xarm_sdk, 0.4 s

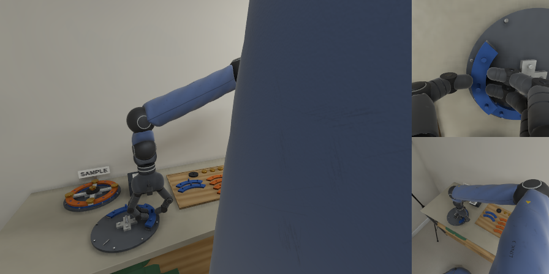R 676 88 29, -1 0 -100, 25 97 -1, 21, tips 0 -24 158, 15 20 160, -15 20 161. Base. Camera 64 229 491, 82 -51 -26, -53 -85 -1
arm.set_servo_cartesian([676.3, 88.5, 28.6, -179.6, -0.3, 165.2])
arm.set_gripper_position(117)
arm.move_thumb(0.0, -23.7, 158.3)
arm.move_index(15.2, 19.7, 160.4)
arm.move_middle(-15.2, 20.0, 160.5)
base.move(0.0, 0.0, 0.0)

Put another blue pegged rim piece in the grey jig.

arm.set_servo_cartesian([675.9, 88.2, 23.9, -179.8, 0.1, 165.2])
arm.set_gripper_position(36)
arm.move_thumb(0.0, -16.2, 154.9)
arm.move_index(15.2, 13.5, 157.9)
arm.move_middle(-15.2, 13.8, 157.9)
